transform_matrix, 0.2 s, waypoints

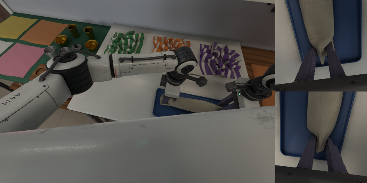R 275 -404 810, 0 0 -100, 94 -33 0, 24. L 358 -164 812, 0 0 -100, -94 34 0, 24. Base. Head -6 62. Camera 134 -7 1327, 47 -5 -88, -10 -99 0
right matrix: 0.330 0.944 0.003 0.275 0.944 -0.330 0.004 -0.404 0.004 0.001 -1.000 0.810; gripper: 0.024
left matrix: -0.336 -0.942 0.000 0.358 -0.942 0.336 -0.002 -0.164 0.002 -0.001 -1.000 0.812; gripper: 0.024
base: 0.000 0.000 0.000
head: -0.104 1.083

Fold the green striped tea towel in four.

right matrix: 0.331 0.944 0.003 0.275 0.944 -0.331 0.003 -0.404 0.004 0.002 -1.000 0.820; gripper: 0.027
left matrix: -0.336 -0.942 0.000 0.358 -0.942 0.336 -0.002 -0.164 0.002 -0.001 -1.000 0.821
head: -0.103 1.081
